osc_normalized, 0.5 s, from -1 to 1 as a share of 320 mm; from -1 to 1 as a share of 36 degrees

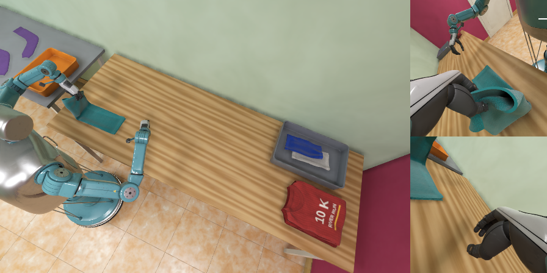R 564 -227 123, 13 12 -98, 73 66 18, 31, tips 15 24 124, 21 70 126, 4 70 125. L 432 236 174, -2 8 -100, -27 96 9, 1, tips 15 -34 125, 22 -50 125, 6 -50 125. Base. Camera 263 -820 1296, 39 22 -90, 62 -78 8

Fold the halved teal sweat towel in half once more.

[0.000, 0.000, 0.000, 0.000, 0.000, 0.000, 0.36, 0.000, 0.000, 0.000, 0.000, 0.000, 0.000, 0.000, 0.000, 0.000, 0.057, -0.178, -0.042, 0.287, 0.082, -0.002, 1.00, 0.000, 0.000, 0.000, 0.000, 0.000, 0.000, 0.000, 0.000, 0.000, 0.000, 0.000, 0.000]
